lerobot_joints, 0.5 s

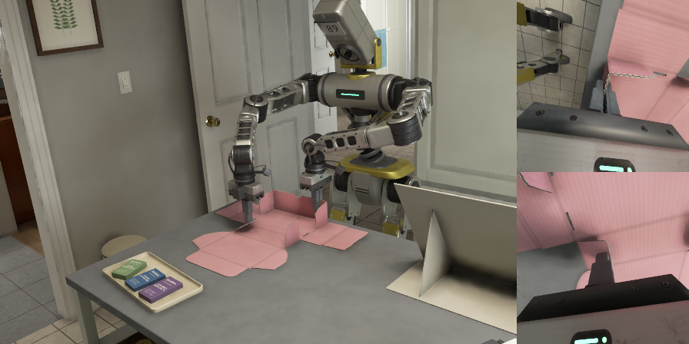R joints 87 7 -112 47 103 -72 37, 576 -84 907, 0 0 -100, -3 100 0, 0. L joints 83 24 -101 103 80 -78 -8, 392 51 910, 0 0 -100, 100 2 0, 3. Torso joints 469. Base. Camera 1630 1032 1561, -67 -67 -31, -68 72 -9
{"right_j1.pos": 87.2, "right_j2.pos": 6.8, "right_j3.pos": -112.0, "right_j4.pos": 46.7, "right_j5.pos": 103.4, "right_j6.pos": -72.1, "right_j7.pos": 36.9, "right_grip.pos": 0, "left_j1.pos": 82.8, "left_j2.pos": 23.8, "left_j3.pos": -101.3, "left_j4.pos": 102.9, "left_j5.pos": 80.3, "left_j6.pos": -77.9, "left_j7.pos": -7.8, "left_grip.pos": 2, "t1.pos": 469.0, "forward.pos": 0.0, "left.pos": 0.0, "turn_left.pos": 0.0}

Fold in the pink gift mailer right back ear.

{"right_j1.pos": 92.6, "right_j2.pos": 12.0, "right_j3.pos": -110.3, "right_j4.pos": 50.5, "right_j5.pos": 104.5, "right_j6.pos": -76.7, "right_j7.pos": 34.9, "right_grip.pos": 27, "left_j1.pos": 82.7, "left_j2.pos": 23.8, "left_j3.pos": -101.4, "left_j4.pos": 102.8, "left_j5.pos": 80.3, "left_j6.pos": -77.7, "left_j7.pos": -8.3, "left_grip.pos": 0, "t1.pos": 469.8, "forward.pos": 0.0, "left.pos": -0.1, "turn_left.pos": 0.0}
